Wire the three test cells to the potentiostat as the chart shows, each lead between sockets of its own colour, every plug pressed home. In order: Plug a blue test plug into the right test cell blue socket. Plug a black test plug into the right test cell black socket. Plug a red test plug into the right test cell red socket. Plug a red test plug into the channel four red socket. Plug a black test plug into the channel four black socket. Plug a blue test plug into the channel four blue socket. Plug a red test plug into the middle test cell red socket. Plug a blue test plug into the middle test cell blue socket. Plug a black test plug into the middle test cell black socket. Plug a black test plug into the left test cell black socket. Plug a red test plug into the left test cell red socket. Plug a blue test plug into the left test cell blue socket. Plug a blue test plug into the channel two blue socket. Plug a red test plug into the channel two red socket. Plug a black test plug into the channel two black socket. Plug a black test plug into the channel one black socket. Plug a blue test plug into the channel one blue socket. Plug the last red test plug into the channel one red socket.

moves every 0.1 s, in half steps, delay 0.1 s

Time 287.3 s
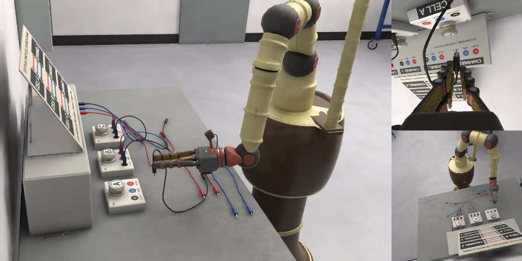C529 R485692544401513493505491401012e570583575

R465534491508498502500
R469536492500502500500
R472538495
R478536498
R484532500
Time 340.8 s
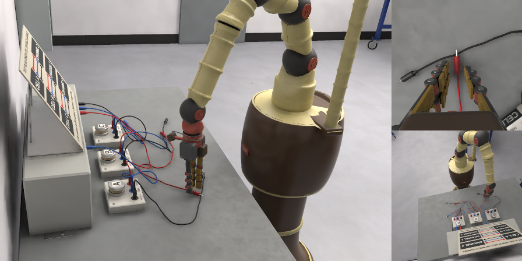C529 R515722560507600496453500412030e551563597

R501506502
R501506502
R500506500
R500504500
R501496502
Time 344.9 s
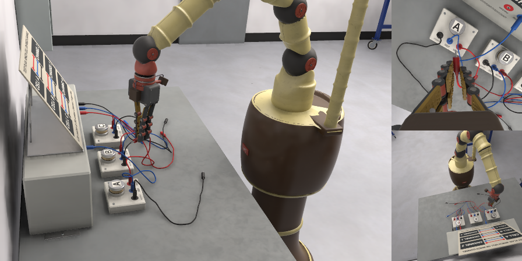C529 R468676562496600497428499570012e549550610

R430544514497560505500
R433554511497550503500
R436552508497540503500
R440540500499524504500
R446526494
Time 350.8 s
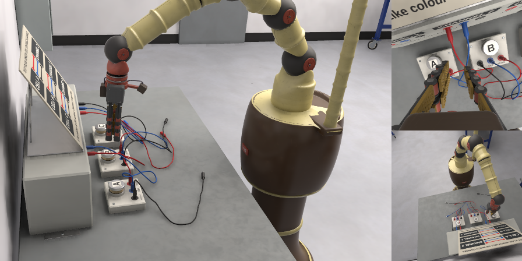C529 R451677565494600499498500600030e538559609

R613508528501556496500
R611510528501556496500
R613510528501556496500
R613508528501556498500
R613508528501556498500
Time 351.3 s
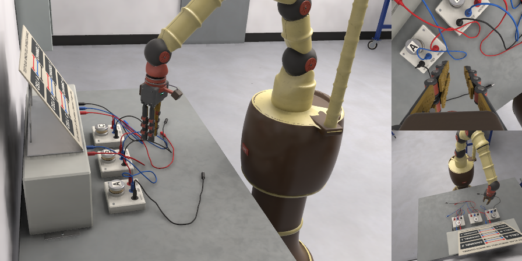C529 R481679571496600502548500587030e556546613

R611512528502556499500
R607522525502554499500
R603536526502554499500
R591556522502554499500
R576574518502554501500
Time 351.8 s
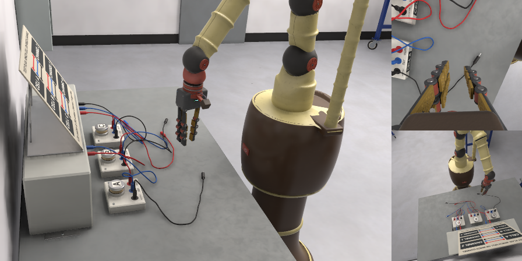C529 R510685577498600506586499552030e570540617

R558590516501552502500
R544598514501548502500
R530590510502542501500
R519576505499532502500
R509558505499518502500
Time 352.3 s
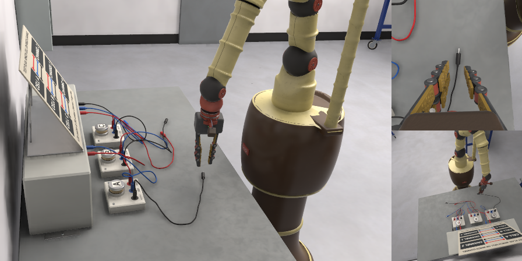C529 R525709581500600509600499508030e565549608

R505540503
R501518502
hold
hold
hold
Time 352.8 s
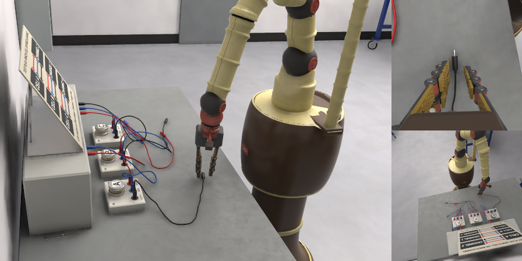C529 R526719581500600509600500500030e560556604

R499498502
R498500501
R494504500
R496506499498498499500
R500506500
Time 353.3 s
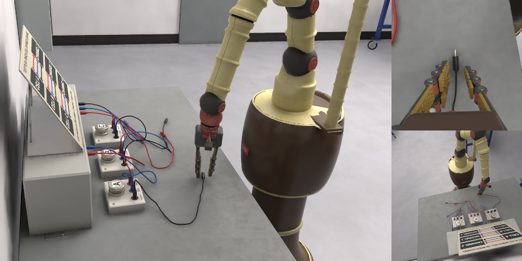C529 R525720581500600509600500500030e560556603

R501506502
R501508502
R501508502
R501508502
R499508502
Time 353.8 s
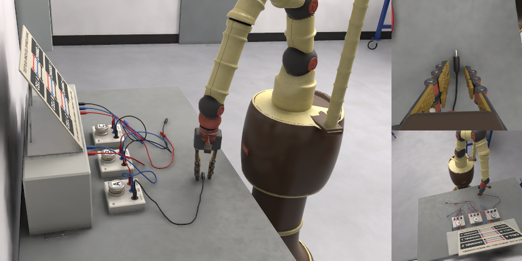C529 R525723581500600508600500501030e558558602

R501508502
R501496502
hold
hold
hold
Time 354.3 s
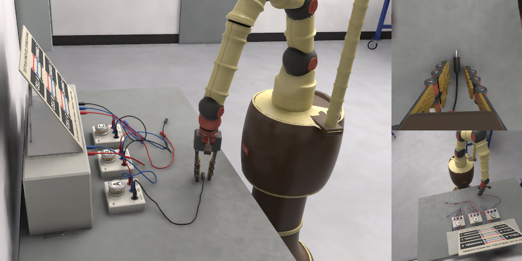C529 R525724581500600508600500501030e558559602

hold
hold
R501498502500500500470
hold
hold
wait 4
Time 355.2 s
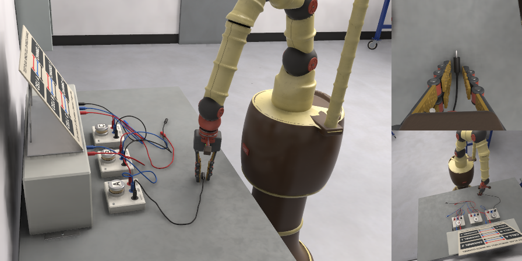C529 R525724581500600508600500501019e557559602

hold
hold
hold
hold
hold
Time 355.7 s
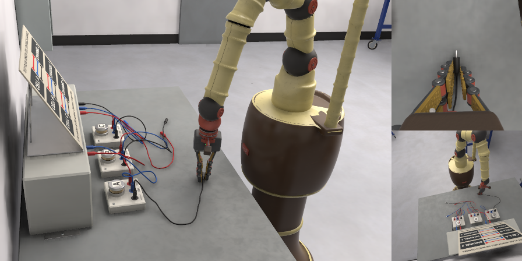C529 R525724581500600508600500501011e557559602

R498472501500488500500
R493446502498474499500
R487422501496460499500
R485410502497452497500
R477398502499448498500
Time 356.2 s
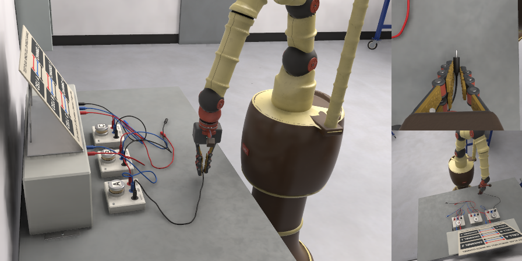C529 R523715581499600507598500519011e562552607

R468394502498446499500
R454398500498448499500
R438406500498450499500
R419424499498450499500
R405440499499450502500
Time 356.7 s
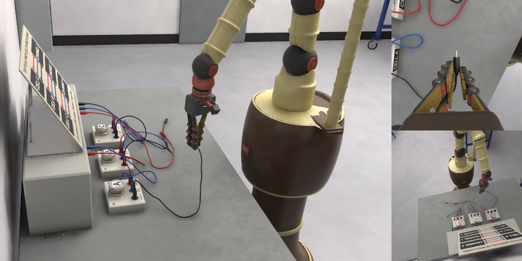C529 R513688580497600502578501563011e571540618

R397456499499452502500
R392464500499452504500
R394470503500452506500
R394472503500452506500
R392480502500450506500
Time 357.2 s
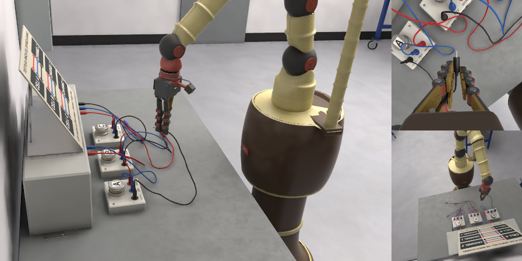C529 R485677580495600499542503591011e561542620

R391492504500450506500
R394514509500450506500
R399534512502450509500
R409554515502454509500
R419564516502458509500
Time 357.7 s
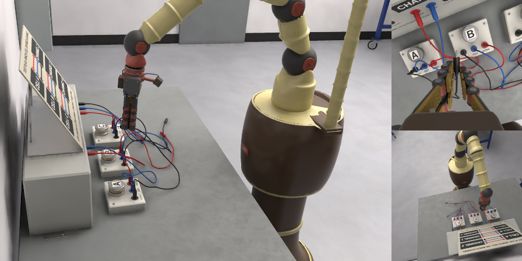C529 R455679581492600497496503600011e543553618

R428558507502464509500
R436540499502472507500
R450520493501484504500
R463510492
R481500495
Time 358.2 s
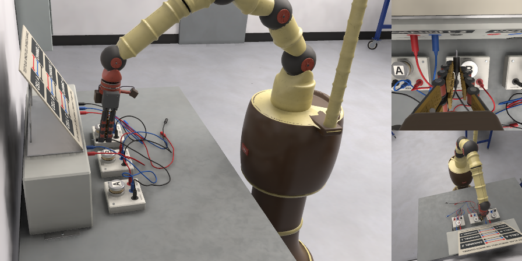C529 R436692582489599496467500594011e529567616

hold
hold
hold
hold
R498498501501500498500
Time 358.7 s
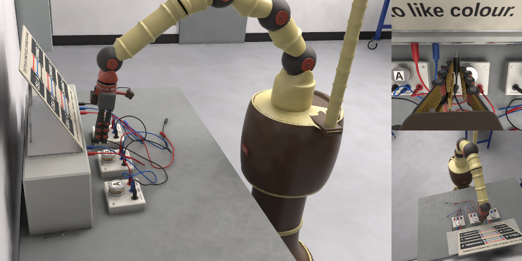C529 R433692581487599496467500594011e527569615

R494498500502500494500
R492498500
R492496500
R494496500
R492494500
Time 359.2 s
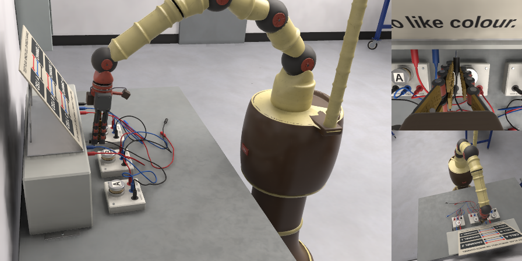C529 R431693581491599497467500594011e525572615

R492496500
R492496500
R492498500
R492496500
R490494497
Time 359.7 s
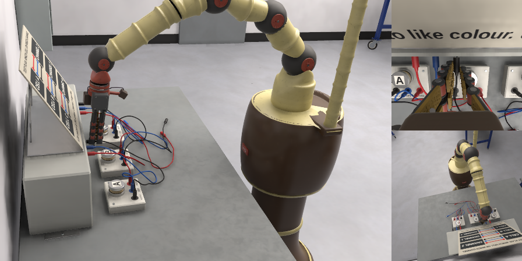C529 R429692580491599497467500594011e524574614

R486492496
R486492496
R486492496
R483492495
R481492495
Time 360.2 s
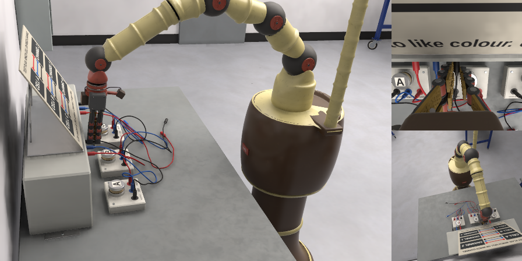C529 R428692580492600497467500594011e522576614

R481492495
R481492495
R499498502500500500500
R501496502499500504500
hold
